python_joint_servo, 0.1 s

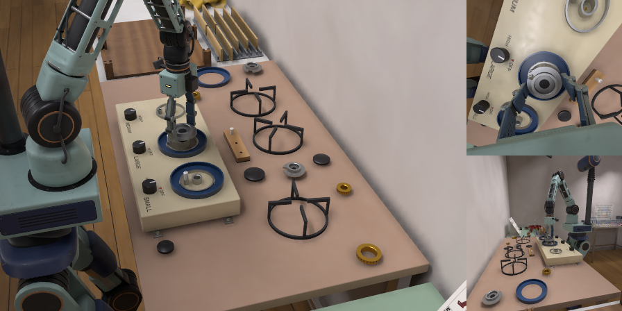R joints -11 27 32 123 -25 37 -75, 344 243 116, 0 -1 -100, 70 71 -1, 80. Torso joints 398. Base. Camera 125 -1054 966, 22 78 -59, 96 -27 0
arm.servo_j([-0.191, 0.474, 0.554, 2.141, -0.433, 0.641, -1.313])
arm.gripper.move(0.080)
torso.move(0.398)
base.move(0.000, 0.000, 0.000)

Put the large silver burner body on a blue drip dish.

arm.servo_j([-0.199, 0.484, 0.545, 2.144, -0.444, 0.627, -1.304])
arm.gripper.move(0.070)
